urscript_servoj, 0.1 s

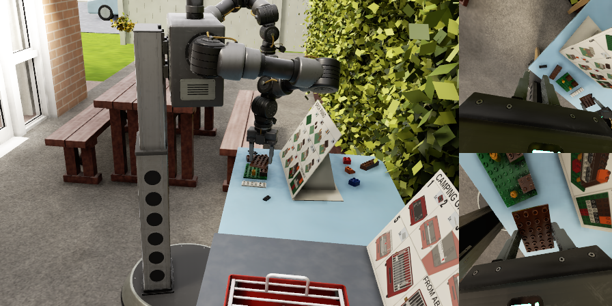R joints 83 4 -119 131 -71 -23 -31, 294 -99 114, -1 -1 -100, 90 -43 0, 63. L joints 122 46 -119 135 -71 12 10, 396 301 318, 0 1 -100, 24 -97 -1, 25. Torso joints 788. Base. Camera -80 -1591 804, 15 90 -40, 99 -15 3
servoj([1.4571, 0.0749, -2.0783, 2.2795, -1.2395, -0.4078, -0.5376]) # right
rq_move(109) # right
servoj([2.1330, 0.7956, -2.0840, 2.3590, -1.2437, 0.2063, 0.1691]) # left
rq_move(198) # left
set_torso([0.788])
set_base([0.000, 0.000, 0.0000])

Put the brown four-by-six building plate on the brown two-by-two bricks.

servoj([1.4212, -0.0403, -2.0486, 2.1064, -1.2370, -0.3649, -0.6579]) # right
rq_move(132) # right
set_base([0.000, 0.000, 0.0006])
